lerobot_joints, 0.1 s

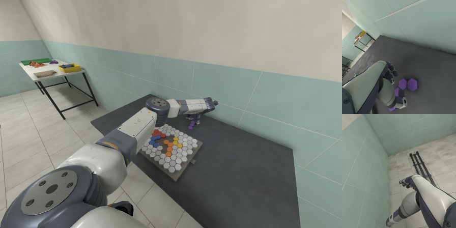R joints 52 120 -36 139 -108 84 -14, 369 -506 289, 77 -7 -64, -35 -87 -33, 96, tips 15 -12 123, 21 106 124, 4 106 125, -13 107 122, -28 104 102. L joints 84 21 -101 45 58 -82 100, 736 317 23, 0 0 -100, -35 -94 0, 25, tips 17 -19 107, 17 -74 107, 6 -43 74, -10 -40 66, -22 -39 60. Torso joints 663. Base. Head 37 35. Camera 120 53 551, 65 49 -58, 60 -80 0
{"right_j1.pos": 51.7, "right_j2.pos": 119.7, "right_j3.pos": -35.6, "right_j4.pos": 138.6, "right_j5.pos": -108.1, "right_j6.pos": 84.2, "right_j7.pos": -14.2, "right_grip.pos": 100, "right_thumb_x.pos": 14.9, "right_thumb_y.pos": -12.0, "right_thumb_z.pos": 123.1, "right_index_x.pos": 21.1, "right_index_y.pos": 105.6, "right_index_z.pos": 124.2, "right_middle_x.pos": 3.9, "right_middle_y.pos": 106.3, "right_middle_z.pos": 125.3, "right_ring_x.pos": -12.6, "right_ring_y.pos": 106.7, "right_ring_z.pos": 121.6, "right_little_x.pos": -28.1, "right_little_y.pos": 104.4, "right_little_z.pos": 102.2, "left_j1.pos": 84.3, "left_j2.pos": 21.5, "left_j3.pos": -100.7, "left_j4.pos": 45.3, "left_j5.pos": 57.7, "left_j6.pos": -81.7, "left_j7.pos": 100.2, "left_grip.pos": 26, "left_thumb_x.pos": 16.8, "left_thumb_y.pos": -19.0, "left_thumb_z.pos": 106.8, "left_index_x.pos": 16.6, "left_index_y.pos": -74.1, "left_index_z.pos": 107.3, "left_middle_x.pos": 6.4, "left_middle_y.pos": -43.3, "left_middle_z.pos": 73.9, "left_ring_x.pos": -10.3, "left_ring_y.pos": -40.0, "left_ring_z.pos": 65.8, "left_little_x.pos": -21.6, "left_little_y.pos": -38.7, "left_little_z.pos": 59.7, "t1.pos": 662.7, "forward.pos": 0.0, "left.pos": 0.0, "turn_left.pos": 0.0, "pan.pos": 37.1, "tilt.pos": 35.5}

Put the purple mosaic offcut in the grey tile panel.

{"right_j1.pos": 51.6, "right_j2.pos": 119.7, "right_j3.pos": -35.6, "right_j4.pos": 138.6, "right_j5.pos": -108.1, "right_j6.pos": 84.3, "right_j7.pos": -14.2, "right_grip.pos": 100, "right_thumb_x.pos": 14.9, "right_thumb_y.pos": -12.0, "right_thumb_z.pos": 123.1, "right_index_x.pos": 21.1, "right_index_y.pos": 105.6, "right_index_z.pos": 124.3, "right_middle_x.pos": 3.9, "right_middle_y.pos": 106.3, "right_middle_z.pos": 125.3, "right_ring_x.pos": -12.6, "right_ring_y.pos": 106.7, "right_ring_z.pos": 121.6, "right_little_x.pos": -28.1, "right_little_y.pos": 104.3, "right_little_z.pos": 102.2, "left_j1.pos": 83.7, "left_j2.pos": 21.4, "left_j3.pos": -100.6, "left_j4.pos": 45.0, "left_j5.pos": 57.5, "left_j6.pos": -81.1, "left_j7.pos": 100.4, "left_grip.pos": 26, "left_thumb_x.pos": 16.7, "left_thumb_y.pos": -18.8, "left_thumb_z.pos": 106.8, "left_index_x.pos": 16.6, "left_index_y.pos": -74.2, "left_index_z.pos": 107.2, "left_middle_x.pos": 6.5, "left_middle_y.pos": -43.4, "left_middle_z.pos": 73.6, "left_ring_x.pos": -10.3, "left_ring_y.pos": -40.0, "left_ring_z.pos": 65.4, "left_little_x.pos": -21.4, "left_little_y.pos": -38.7, "left_little_z.pos": 59.8, "t1.pos": 662.7, "forward.pos": 0.0, "left.pos": -0.1, "turn_left.pos": 0.0, "pan.pos": 37.1, "tilt.pos": 35.5}
